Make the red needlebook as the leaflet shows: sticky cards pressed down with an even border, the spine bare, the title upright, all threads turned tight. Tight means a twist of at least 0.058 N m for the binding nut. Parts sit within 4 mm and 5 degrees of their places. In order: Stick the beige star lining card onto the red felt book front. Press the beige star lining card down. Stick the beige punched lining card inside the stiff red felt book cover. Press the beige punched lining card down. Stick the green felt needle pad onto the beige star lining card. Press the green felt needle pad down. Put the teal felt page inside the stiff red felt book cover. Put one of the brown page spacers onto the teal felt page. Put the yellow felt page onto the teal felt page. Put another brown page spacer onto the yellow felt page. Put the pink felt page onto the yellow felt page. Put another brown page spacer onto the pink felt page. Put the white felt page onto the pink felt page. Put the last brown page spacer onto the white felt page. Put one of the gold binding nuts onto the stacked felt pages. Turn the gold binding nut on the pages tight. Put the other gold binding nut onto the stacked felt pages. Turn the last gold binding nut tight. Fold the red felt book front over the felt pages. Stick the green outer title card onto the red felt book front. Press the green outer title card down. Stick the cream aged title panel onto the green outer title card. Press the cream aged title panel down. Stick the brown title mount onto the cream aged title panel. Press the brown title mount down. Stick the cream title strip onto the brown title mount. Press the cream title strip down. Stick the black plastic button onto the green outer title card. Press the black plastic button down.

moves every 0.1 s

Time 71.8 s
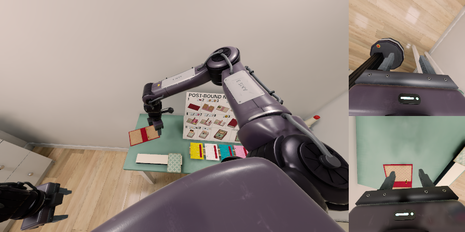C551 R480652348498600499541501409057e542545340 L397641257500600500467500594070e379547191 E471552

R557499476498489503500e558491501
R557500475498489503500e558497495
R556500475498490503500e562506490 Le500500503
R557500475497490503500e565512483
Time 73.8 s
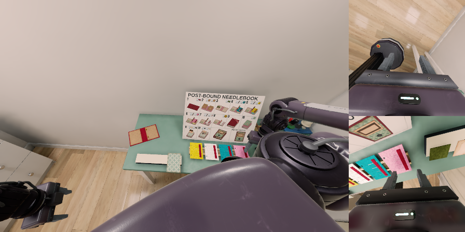C551 R611653311490595471595500469055e623542273 L396641258500600500467500595070e377546192 E471552

R556500493497490500500
R549500493498491500500
R536500495498493500500
R522499496499496500500
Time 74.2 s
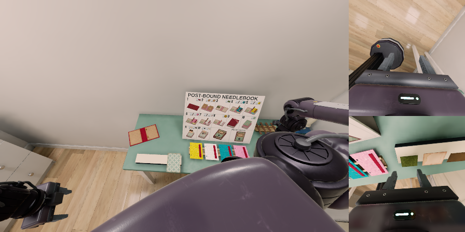C551 R630653309493594467598500481055e622539276 L396641258500600500467500594070e377546192 E471552

R510499498e500504502
hold
hold
hold
hold
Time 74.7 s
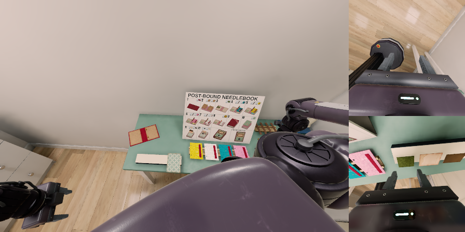C551 R631654308494594467598500481055e623541277 L396641258500600500467500594070e377546192 E471552

hold
R499499498
R498499498
hold
hold
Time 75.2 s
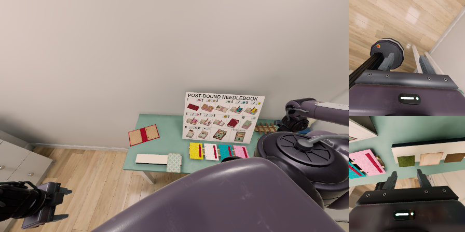C551 R631654308494594467598500481055e623540276 L396641258500600500467500595070e377546192 E471552

hold
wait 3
R499508497
R499516496499500500500
R500516497
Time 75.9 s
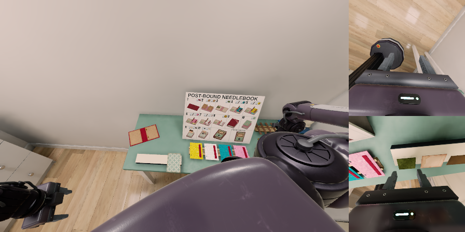C551 R631658308493594466598500481055e622541279 L396641258500600500467500595070e377546192 E471552

R500513498
R500510498
R500508498
hold
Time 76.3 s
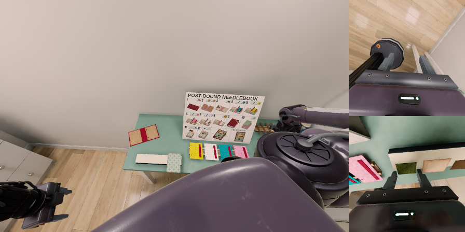C551 R631663307494594466598500481055e622543282 L396641258500600500467500594070e377546192 E471552

R500501499
hold
hold
R499499499501500500490
hold
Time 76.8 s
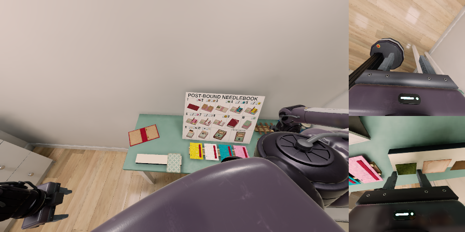C551 R631663307494594466598500481055e622543281 L396641258500600500467500594070e377546192 E471552

hold
R500499499
hold
hold
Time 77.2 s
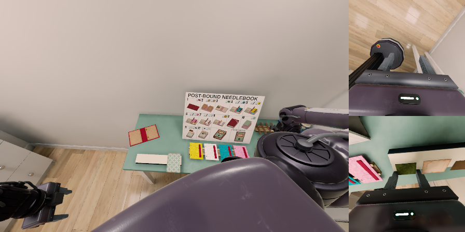C551 R631663307494594467598500481050e622543281 L396641258500600500467500595070e377546192 E471552

R499499499501500500494
R499500499506500499500
R499500499511500498500
R500501499515500497500e504494465
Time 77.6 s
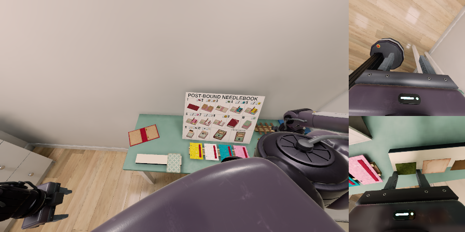C551 R631663307496597478598500481050e623541275 L396641258500600500467500594070e377546192 E471552

R500501499515500497500
R500501500515500498500
R500500500513500498500
R499499500508500499500
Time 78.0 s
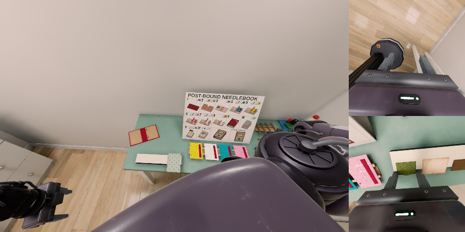C551 R631664308500600499598500481050e623538261 L396641258500600500467500594070e377546192 E471552

hold
R499497500
hold
R500496501
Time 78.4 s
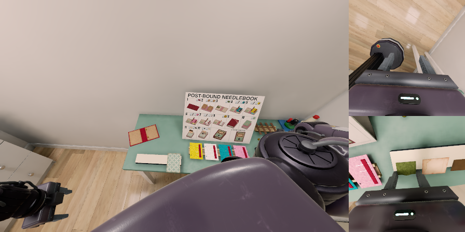C551 R631664308500600499598500481050e623538259 L396641258500600500467500594070e377546192 E471552

R500495501
R500494501
hold
R500494499
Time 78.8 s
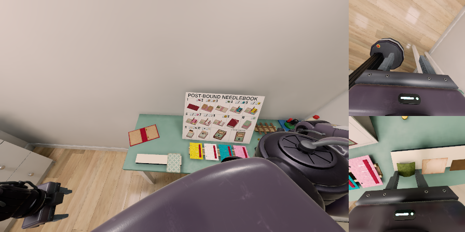C551 R631663308500600500598500481044e623538259 L396641258500600500467500594070e377546192 E471552

R500496498
R500498498
hold
hold
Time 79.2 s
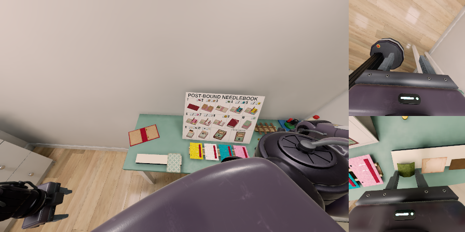C551 R631662308500600500598500481044e623537258 L396642258500600500467500595070e377546192 E471552

R500498499
R500496499
R500495499
R500495499
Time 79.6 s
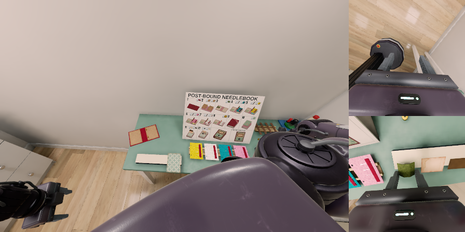C551 R631660308500600500598500481044e623536258 L396642258500600500467500594070e377546192 E471552

hold
R500498499
hold
hold
hold
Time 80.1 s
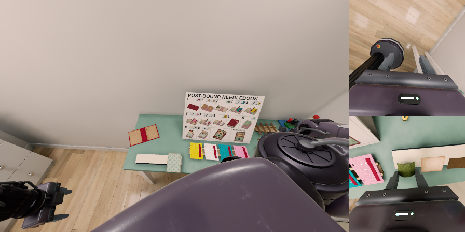C551 R631660308500600500598500481044e622536257 L396641258500600500467500594070e377546192 E471552

R497487499
R491476500
R472482502500498500500
R451493506500496500500e501501499
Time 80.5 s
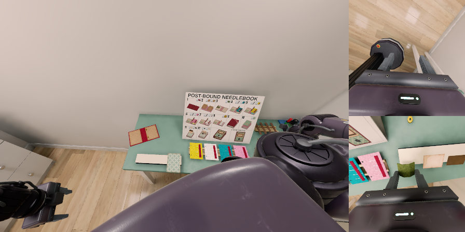C551 R625653309500600500598500482044e621532255 L396641258500600500467500594070e377546192 E471552

R441498508500495500500e502507508
R439500508500495500500e503508515
R439500507500495500500e503511523
R439499508500496500500e503513531
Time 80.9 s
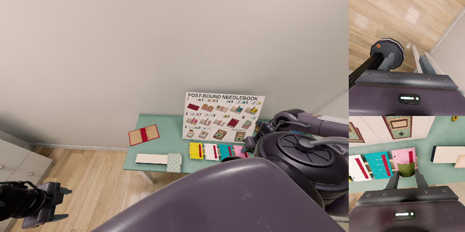C551 R598653313500600500599500490044e623536261 L396641258500600500467500595070e377546192 E471552

R439500507500496500500e502515537
R438500508500495501500
R438500508500495501500
R439500507500495500500
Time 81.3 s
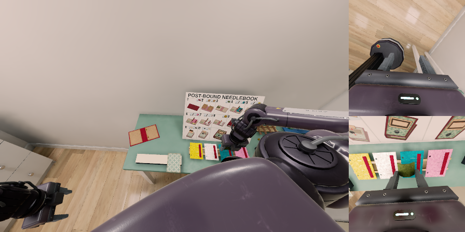C551 R571653317500600500600500497044e622543282 L396641258500600500467500594070e377546192 E471552

R439499507500495500500
R439499507500495500500
R439500507500495500500
R438499508500495501500e453516559
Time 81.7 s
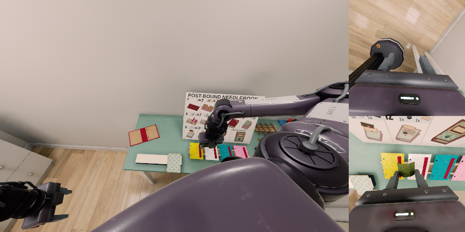C551 R544653321501600500600499505044e609553310 L396641258500600500467500595070e377546191 E471552

R438499507500495501500
R438499507500495500500
R439500507500495500500
R439500507500495500500
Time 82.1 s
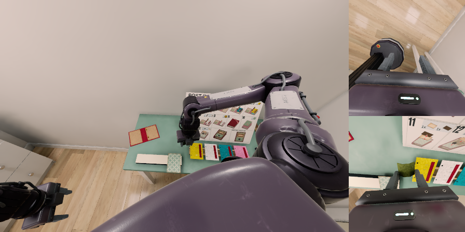C551 R516653325500600500599500512044e585558330 L396642257500600500467500595070e378546191 E471552

R438499506500495501500e434499525
R438499507500495501500e433492519
R439499508501495500500
R440499507500495500500
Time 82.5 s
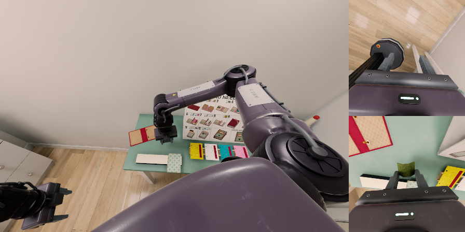C551 R489653329501600500598499520044e556558339 L397642257500600500467500594070e378546191 E471552

R440499507500495501500
R440499508500495501500
R440499508500495501500
R441500508501495501500
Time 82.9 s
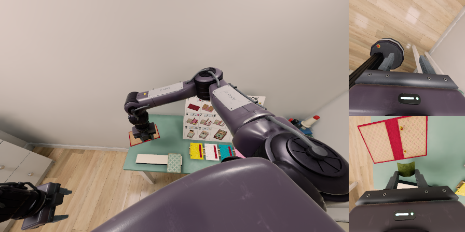C551 R461653333501600499596500527044e530559336 L397642257500600500467500595070e378546191 E471552

R447504507501496501500
R456509506500497500500e449497474
R475513504500498500500e465498479
R493514502501499501500
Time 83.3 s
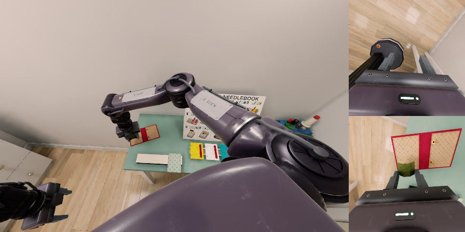C551 R442656336501600499595499532044e510559327 L397642257500600500467500594070e379546191 E471552

R503511501
hold
R502499500
hold
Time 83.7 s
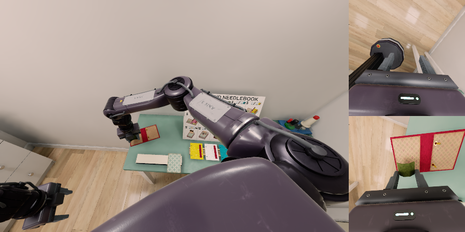C551 R442660336500600500595500532044e509561326 L397642257500600500467500595070e378546191 E471552

hold
hold
hold
hold
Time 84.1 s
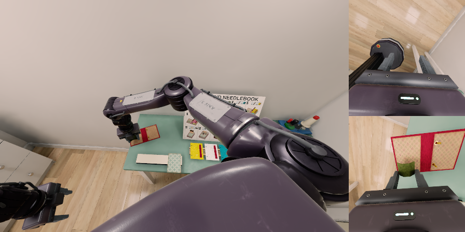C551 R442660336500600500595500532044e509561327 L397642257500600500467500594070e379546191 E471552

hold
hold
R503499499
R504499500
R503499500
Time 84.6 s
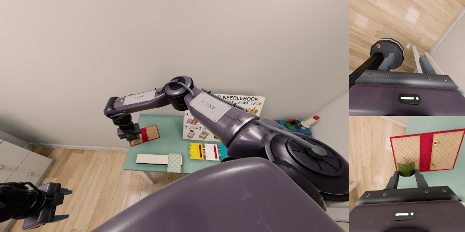C551 R442660336500600500595500532044e510561327 L397642257500600500467500595070e379546191 E471552

hold
hold
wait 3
R501508499
R501516499
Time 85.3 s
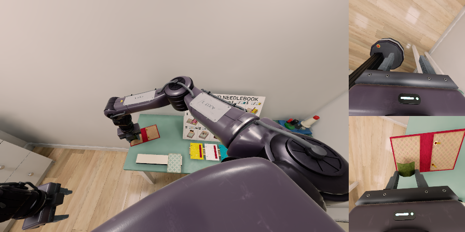C551 R442661336500600500595500532044e509561327 L397642257500600500467500594070e378546191 E471552

R501515499500499500500
R501509500
R502506499
R502505499501500501512
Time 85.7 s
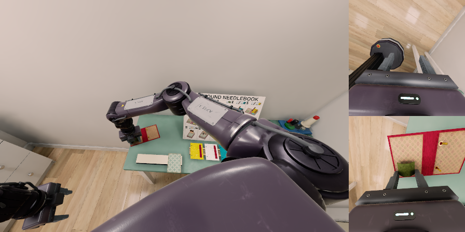C551 R442666336501600500594500533044e508564325 L397642257500600500467500594070e379546191 E471552

hold
hold
hold
hold
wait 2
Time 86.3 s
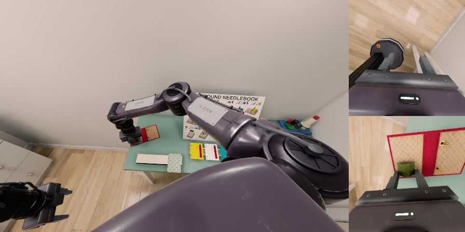C551 R442667336500600501594500533044e508565325 L397642257500600500467500595070e379546191 E471552

hold
hold
hold
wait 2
R500497504
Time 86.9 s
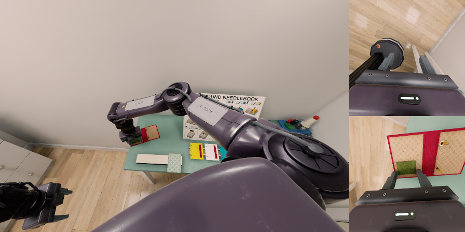C551 R442667336500600501594500533056e508565325 L397642257500600500467500595070e379546191 E471552

R499496508
R498497509
R498498507
R500499504
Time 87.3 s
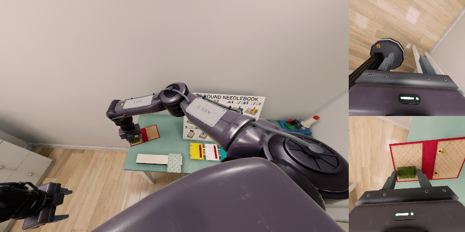C551 R441666340500600501594500533056e506564324 L397642257500600500467500595070e379546191 E471552

hold
hold
R502499499500500500460
R501499499500500500460
R501499499500500500460
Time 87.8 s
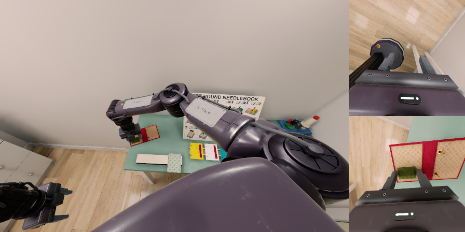C551 R441666340500600501594500533056e506565323 L397642257500600500467500595070e378546191 E471552

hold
hold
R502499500500500500461
hold
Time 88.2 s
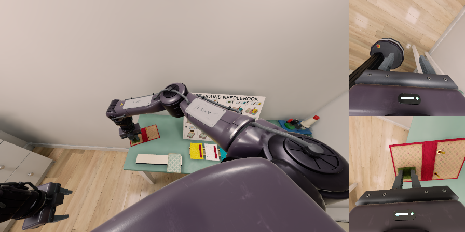C551 R441666340500600501594500533016e506565323 L397642257500600500467500594070e379546191 E471552

hold
hold
hold
hold
R502501499
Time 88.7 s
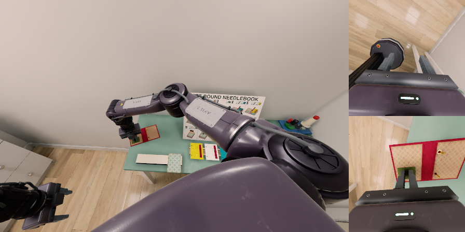C551 R441666340500600500594500533010e506565323 L397642257500600500467500595070e379546191 E471552

R502503499
R502503499
R502503499
R502504499
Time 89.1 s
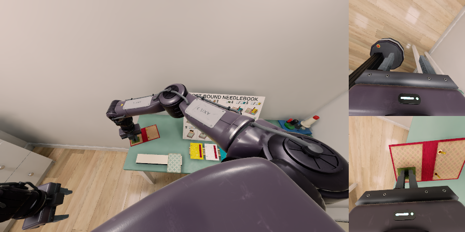C551 R441667340500600501594500533010e505565323 L397642257500600500467500594070e378546191 E471552

hold
hold
R502501499
R502497499
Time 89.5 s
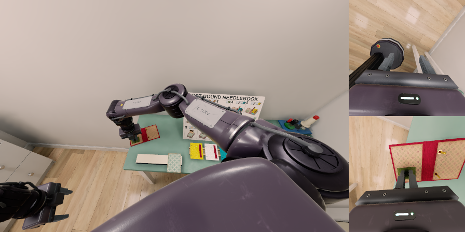C551 R441667340500600500594499533010e505565323 L397642257500600500467500594070e378546191 E471552

R502487499
R504475499
R515468497500497501500
R529468495500493500540
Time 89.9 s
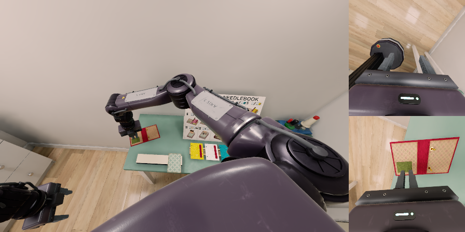C551 R445656339500600501593500536010e511559328 L397642257500600500467500595070e379546191 E471552

R544481494500490500540
R554494492499487500540
R558500491499486500540e548490517
R559500490500486500540 Le500500502
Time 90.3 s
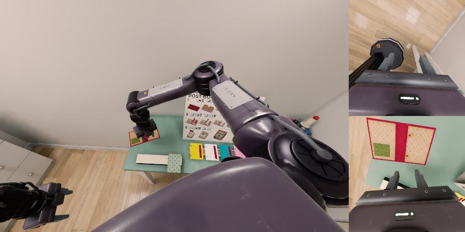C551 R468654336499600501584500554050e532554338 L397642257500600500467500595070e378547191 E471552

R559500489500485500540
R558500490500485499540
R558499491500486499537
R558500490499486500500e549492496
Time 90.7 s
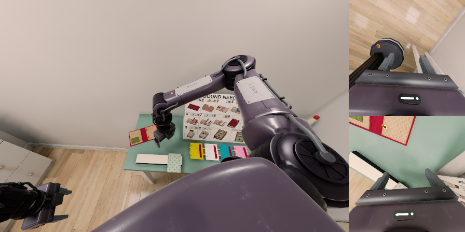C551 R494653331500600501570500571107e556550340 L397641257500600500467500594070e378546191 E471552

R558500491499486500500
R559500491500486500500
R558500490500486500500
R558500491500486499500
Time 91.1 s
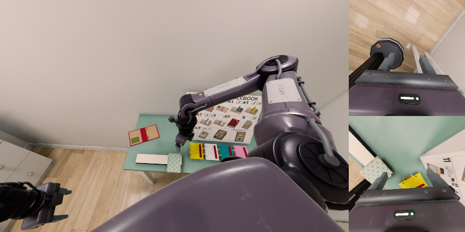C551 R519653327499600500553500585109e581548333 L396641257500600500467500594070e378546191 E471552

R558500491500486499500
R558499491500486500500
R558500490500485500500
R558500490500485499500
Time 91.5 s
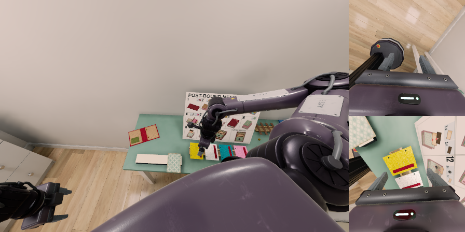C551 R544653323499600500532500595109e607549313 L396641257500600500467500594070e378546191 E471552

R559500491500486499500e542505436
R558500491500486500500e533499433
R553501491500487499500e523497441
R544502493500489499500
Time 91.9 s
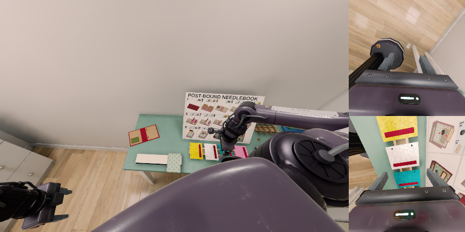C551 R568653319500600500513500599109e622550284 L396641258500600500467500594070e377546192 E471552

R528505496500493500500
R515507498500496500500
R505505499
hold
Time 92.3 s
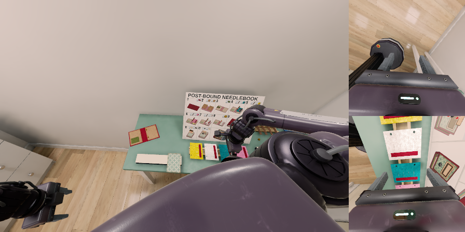C551 R574656318500600500507500600109e623549276 L396642258500600500467500594070e377546192 E471552

hold
hold
hold
hold
hold
